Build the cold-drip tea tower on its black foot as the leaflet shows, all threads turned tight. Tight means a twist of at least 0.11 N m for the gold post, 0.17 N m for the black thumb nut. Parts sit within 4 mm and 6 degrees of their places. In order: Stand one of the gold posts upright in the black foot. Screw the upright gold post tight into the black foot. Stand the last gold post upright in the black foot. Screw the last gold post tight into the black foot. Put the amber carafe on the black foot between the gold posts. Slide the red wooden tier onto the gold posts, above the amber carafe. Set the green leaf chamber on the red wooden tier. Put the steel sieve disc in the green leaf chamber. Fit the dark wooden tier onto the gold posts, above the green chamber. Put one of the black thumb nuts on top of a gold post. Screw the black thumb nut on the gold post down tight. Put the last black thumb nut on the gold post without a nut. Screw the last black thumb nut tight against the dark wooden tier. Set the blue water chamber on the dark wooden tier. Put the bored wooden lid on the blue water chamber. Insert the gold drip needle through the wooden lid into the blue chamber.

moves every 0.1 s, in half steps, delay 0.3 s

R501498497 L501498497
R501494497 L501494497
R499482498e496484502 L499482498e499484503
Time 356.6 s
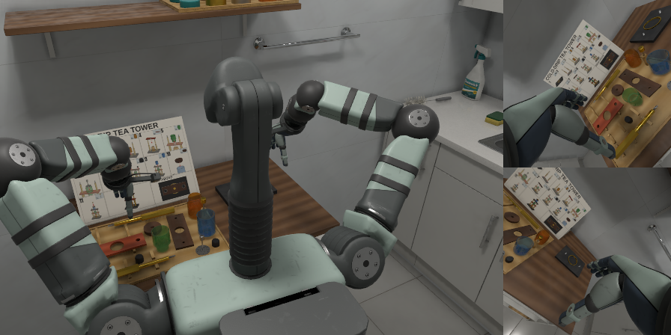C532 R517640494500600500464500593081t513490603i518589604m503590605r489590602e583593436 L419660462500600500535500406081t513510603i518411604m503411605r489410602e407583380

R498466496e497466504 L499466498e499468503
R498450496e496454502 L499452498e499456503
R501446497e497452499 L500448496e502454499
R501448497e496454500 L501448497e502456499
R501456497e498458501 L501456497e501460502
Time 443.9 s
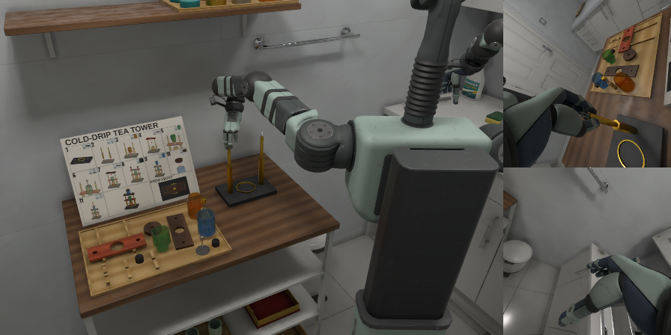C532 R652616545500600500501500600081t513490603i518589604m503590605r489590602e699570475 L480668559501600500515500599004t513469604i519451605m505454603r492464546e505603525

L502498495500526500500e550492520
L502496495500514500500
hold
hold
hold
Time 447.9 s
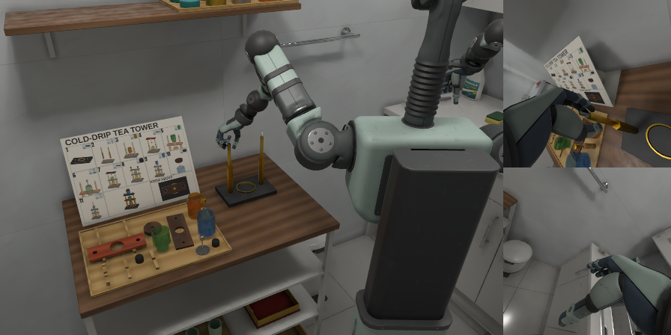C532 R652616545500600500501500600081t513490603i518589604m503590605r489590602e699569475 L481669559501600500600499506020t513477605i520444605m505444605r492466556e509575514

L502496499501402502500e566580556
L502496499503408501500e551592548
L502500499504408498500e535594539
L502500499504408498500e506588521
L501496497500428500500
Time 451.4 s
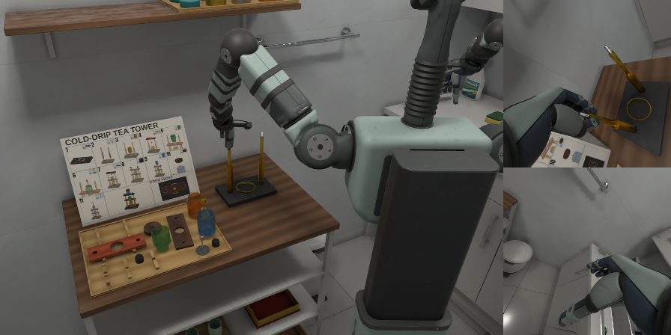C532 R651616544500600500501500600081t513490603i518589604m503590605r489590602e699569475 L481669559501600500485500401003t514468604i520452605m504453604r492464547e492568491

L506498499499614498500
L505496497499612498500
L507498496497610499500t498486495
L507498496497610499500
L507498496497612499500
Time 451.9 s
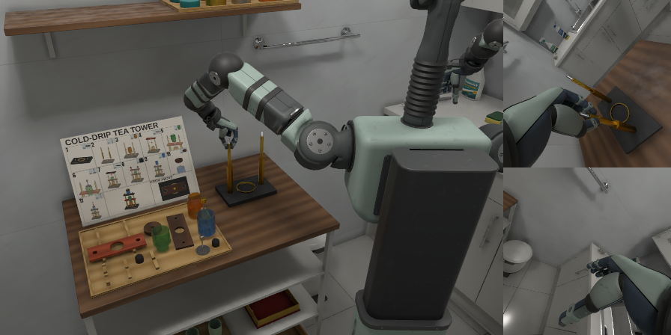C532 R651616545500600500501500600081t513490603i518589604m503590605r489590602e699569475 L480669559501600500405501469003t514469604i520452604m504453604r492464547e484587501

L506498495499610498500
L506498495499612498500e543552555
L506498495497612499500e555520553
L506498495498612501500e563498551
L506498495498612501500e564486544
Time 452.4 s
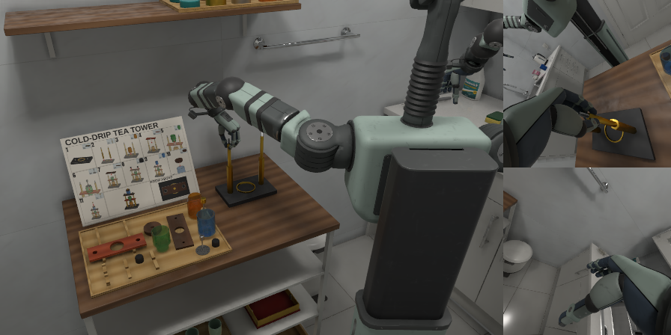C532 R652616545500600500501500600081t513490603i518589604m503590605r489590602e699569475 L480669559501600501416500554003t513469604i520452604m504453604r492464547e487603511

L506496495498608501500e561488537
L504498496498606501500e561492532
L504496494497576499500e551492526
L504496494497534499500
hold
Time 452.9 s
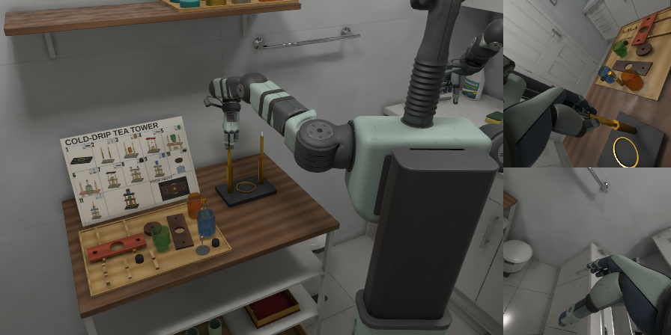C532 R652616545500600500501500600081t513490603i518589604m503590605r489590602e699570475 L480669559500600500499500600003t513469604i520452604m504453604r492464547e501604522

hold
L504496494501494502500t498487495i499505498m500504498
L504496494501490502500t499494498i499502499m500502499
L504496494500488500500t500501500i500499500m500499500
L504496494502488499500
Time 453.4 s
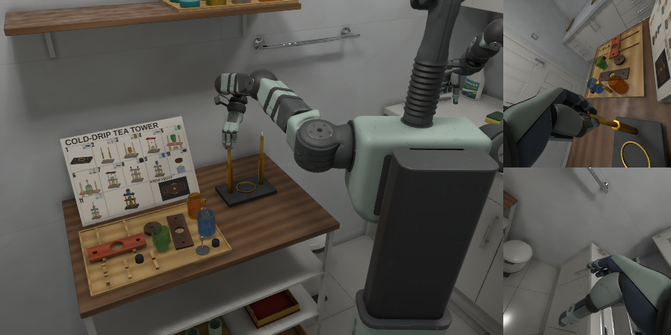C532 R652616545500600500501500600081t513490603i518589604m503590605r489590602e699569475 L480669559501600499523501597004t513469604i520452604m504453604r492464547e507603526

L504498494503488501500i500499500m500499500
L503498496501482502500t500500499i500499500m500499500
L501500497501450502500t500501499i500498500m500498500
L501500497500416500500t500505499i500494500m500494500r500501501
L500498496502398499500t499511500i500491500m500490501r500501504
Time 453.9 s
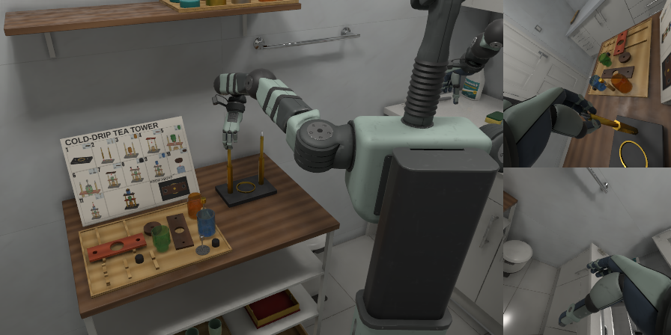C532 R652616544500600500501500600081t513490603i518589604m503590605r489590602e699569475 L480669559500600500514500599008t513472605i520451605m504452604r492464547e506602525

L500498496503392501500t499512501i500489501m501488502r500501504
L500498496501394502500t500508501m501491501r500501505
L501498497501392502500r500501504
L501498497501392502500r500501504
L501498497501394502500
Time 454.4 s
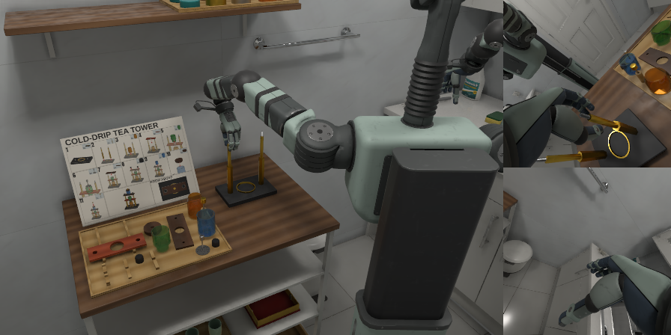C532 R651616545500600500501500600081t513490603i518589604m503590605r489590602e699569475 L480669559501600500433501574032t512483604i520439605m505439605r492465551e494600517

L501498497501392502500
L501498497503392501500
L501498497503394501500
L501498497503392501500
L501498497501394502500e475468419
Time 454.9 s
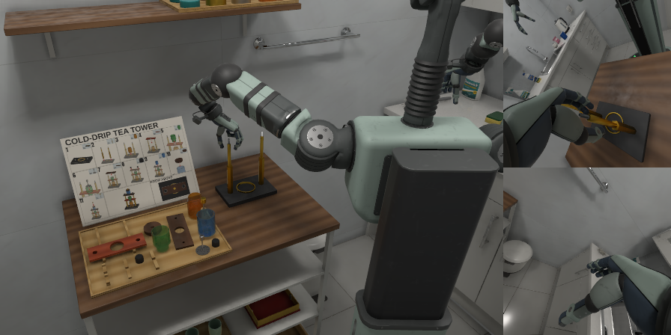C532 R652616545500600500501500600081t513490603i518589604m503590605r489590602e699569475 L481669559500600499400500497035t513485605i520438606m505438605r492466555e484592504

L501498497501394502500
L502498499504392503500
L502496499504394503500e508468467
L502496499504394503500e538448508
L500498500503392501500
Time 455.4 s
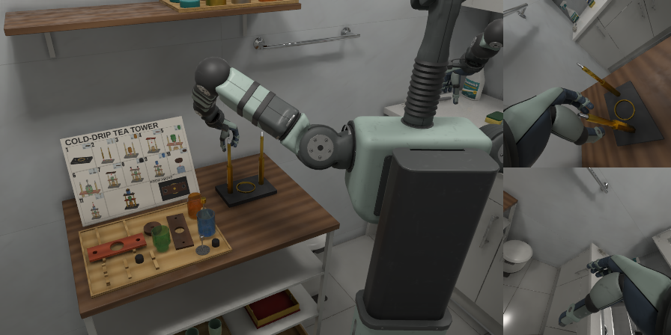C532 R652616544500600500501500600081t513490603i518589604m503590605r489590602e699569475 L482669559501600499453500412035t513485605i520438606m505438605r492466555e476581481

L502498499503392501500
L502498499503394501500
L502496499503396501500
L502498499503394501500
L500498500503392501500
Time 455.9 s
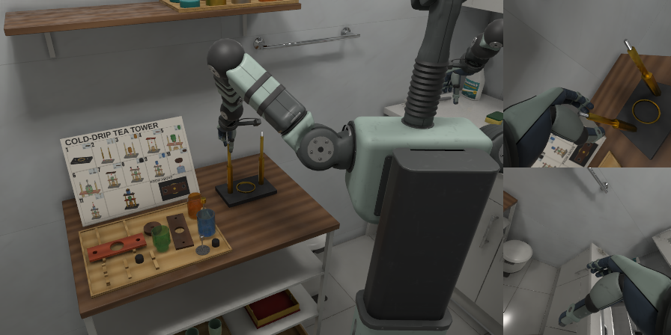C532 R652616545500600500501500600081t513490603i518589604m503590605r489590602e699569475 L482670559501600499536499407035t513485605i520438606m505438605r492466555e484572485

L502498499504396500500
L502500495522412500500
L500504491539432503500
L499508489547442504500
L500512491548446503500
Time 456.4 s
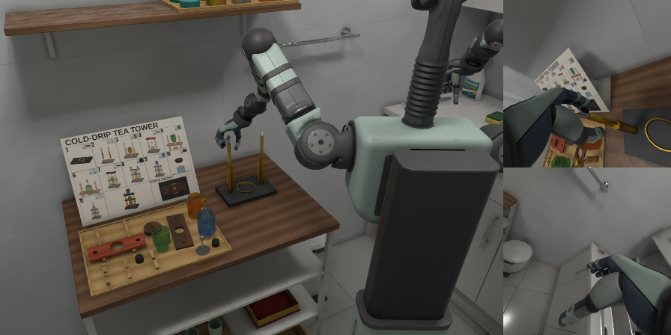C532 R652616545500600500501500600081t513490603i518589604m503590605r489590602e699570475 L481669559500600504598501479035t513485605i520438606m505438605r492466555e506571508

L502522495547450504500
L503534496542454504500
L503550496535460503500
L503560496528470502500
L500564496516484501500
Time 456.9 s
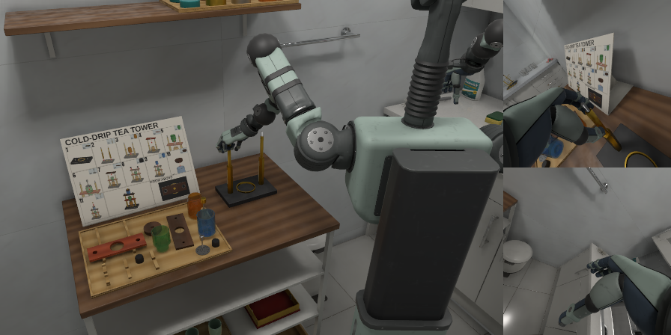C532 R652616544500600500501500600081t513490603i518589604m503590605r489590602e699570475 L481673558488592537597504524035t513485605i520437606m505438605r492466555e508575513

L499562498
L499550498
L501536497
L501516497
L501504497
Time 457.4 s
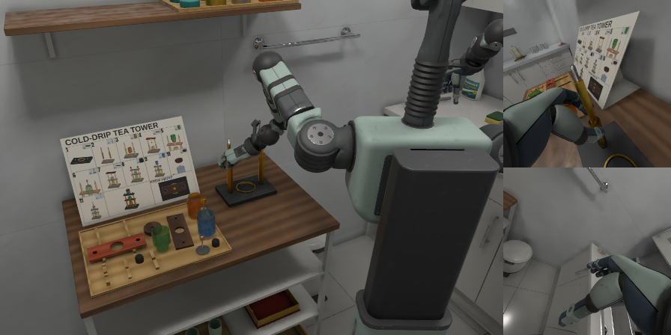C532 R652616545500600500501500600081t513490603i518589604m503590605r489590602e699570475 L481689559478585548591500541035t513485605i520438606m505438605r492466555e512591524

hold
hold
L497500495500502500500t500497500i500502500m500501500
L496502493500504500500t500494500i500506500m500505500
L496500493500506500500t500491500i500509500m500508500
L498498496500508500500t500489500i500511500m500510500
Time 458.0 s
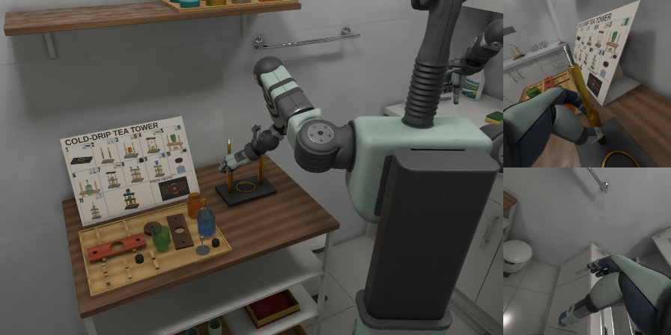C532 R652616545500600500501500600081t513490603i518589604m503590605r489590602e699570475 L481692559478585548591500541034t513484605i520438606m505438605r492466555e512593525

L499498498500510500500t500495500i500506500
L499498498500510500500t500501499i500505499m500505500
L499500498500510500500t500492498i499505498m500502499
L499500498500514500500t502477492i498512496m499508496r500500498
L496498497500534500500t503470488i497515495m499511495
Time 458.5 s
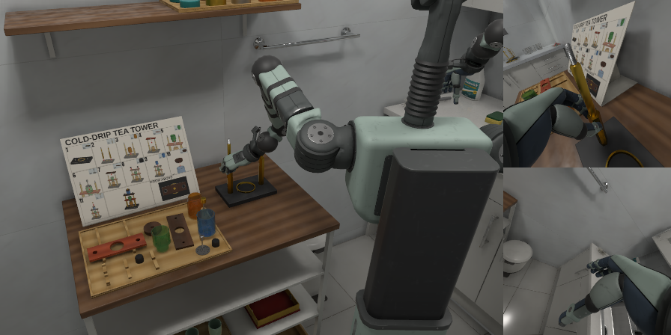C532 R652616545500600500501500600081t513490603i518589604m503590605r489590602e699570475 L480692558482585550594500534016t513477605i521448606m505448605r492466555e510592524

L494498496500556500500i497515494r500500497
L494500496499566498500i497516494m500511494
L492500497499566498500t505470486i497518493m500514493r500500498
L492500497500564500500t505469484i497519492m499515492r500500498
L493500499498562501500t505469485i496518492r500500498
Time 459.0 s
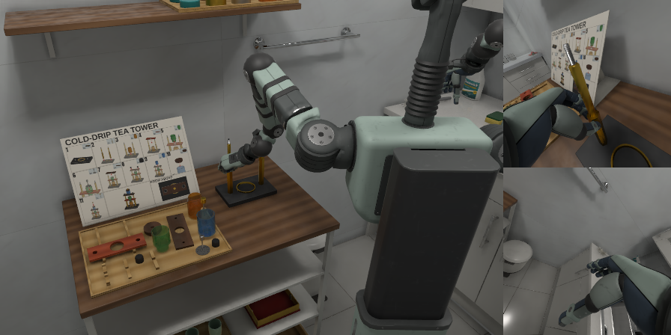C532 R652616545500600500501500600081t513490603i518589604m503590605r489590602e699570475 L481692558497585553600500505012t512473604i520448606m505449605r492466553e505590520

L494500501498564501500t504471486i495517493m499513493r500500498
L495498503500568500500t503473488m501509496r500500498
L494498505500572500500t501474488i495517493m502507497r500499498
L496496506500574500500t500475489m501506497e467526478
L499494507502574499500t498476490i495516494m501503499
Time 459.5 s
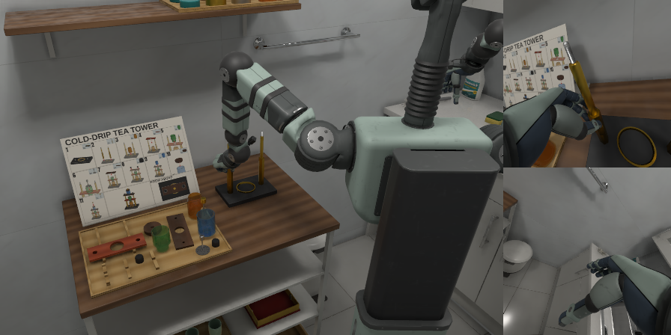C532 R652616544500600500501500600081t513490603i518589604m503590605r489590602e699570475 L480693558529585543584499445011t516473604i523448606m504452603r492466549e488586505

L502494508501572497500t496477490i497516494m500502499r500499499
L503494505499556498500t494477491m500501500
Lt492476491i498514495m501499501
Lt496478491i497515495m500502499r500499499
L511496499502502499500t503485494i497516494
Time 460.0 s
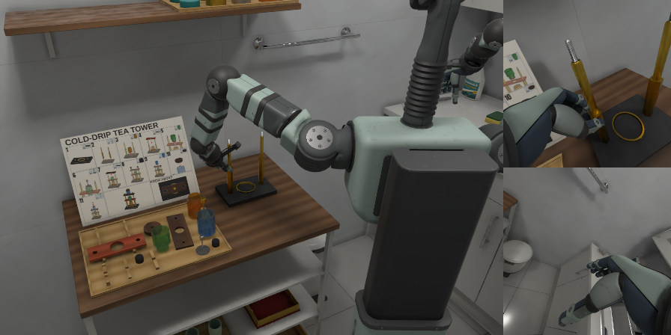C532 R651616545500600500501500600081t513490603i518589604m503590605r489590602e699569475 L478692559549585520538500408010t516474604i520448606m505455602r492465547e482593502

Lt507487495i498515495m500504498
Li498514495m500503499
Lt506489496i498513496
L510496497499496498500t503495498i499506498m500501500
L504496498499492498500t499500500i501500500m500500499
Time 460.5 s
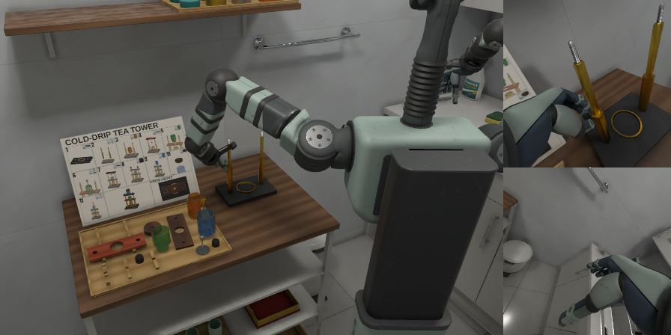C532 R651616545500600500501500600081t513490603i518589604m503590605r489590602e699570475 L478692559550585518535500406000t508465602i520448606m505456602r492464546e481594501

L503496496500490500500t500501500i500499500m500499500
L503498496502490499500t500501500
L503498496500490500500t501502500i500499500m500499500
L503500496500488500500t501502500i500499500m500498500
L505498497500488500500t502508501i500495499m500494500r500500501
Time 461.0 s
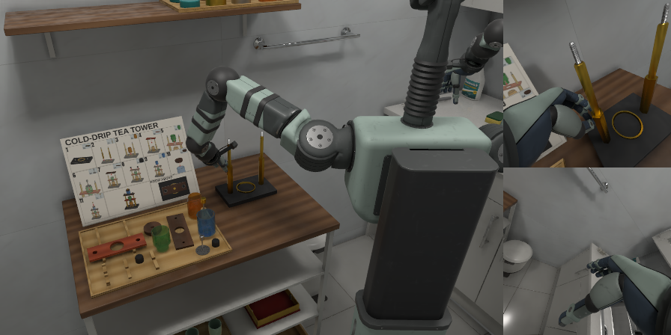C532 R652616545500600500501500600081t513490603i518589604m503590605r489590602e699570475 L478692559549585520539500408003t507466602i520446606m505454602r492464546e481593501

L507498496500490500500t504515502i500493499m500489502r500501504
L510498497500476500500t506520502i500492499m500487502r500502506
L511500495501454502500t504513502m500490502r500502506
L513498494501440502500t502505501r500501504
L510498493500436500500m500497501r500500503
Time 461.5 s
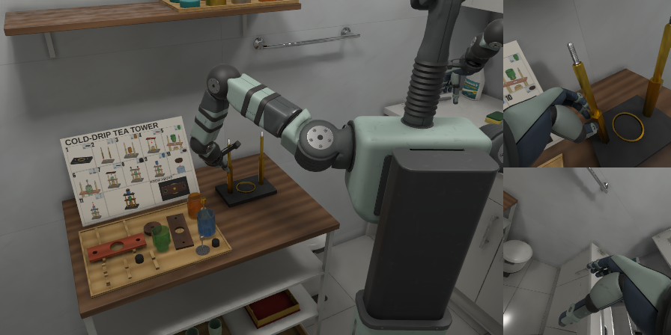C532 R652616545500600500501500600081t513490603i518589604m503590605r489590602e699569475 L479692559546585527551499414025t511479603i520440605m505444604r492465550e482591501

L506498495503450501500r500500502
L503498496501476502500t500499500
L501498497500494500500
L499498498
hold
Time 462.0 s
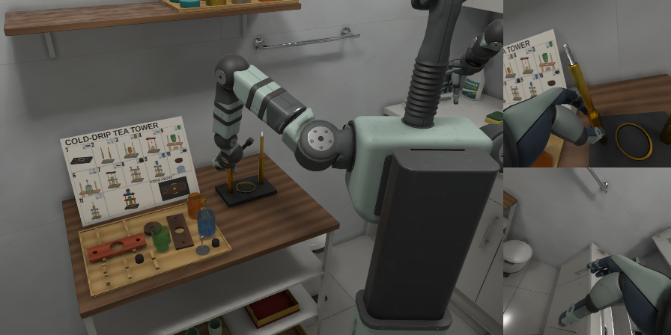C532 R652616545500600500501500600081t513490603i518589604m503590605r489590602e699569475 L481692558530585544582500443035t512484604i520437605m505438605r492466555e487586504

L499500498500504500500t500496500i500503500m500504500
L498498501500508500500t500493500i500507500m500507500
L498498501500510500500t500490500i500510500m500510500
L498498501500512500500t500489500i500511500m500510500
L499498498500510500500t500497500i499505500m500505500
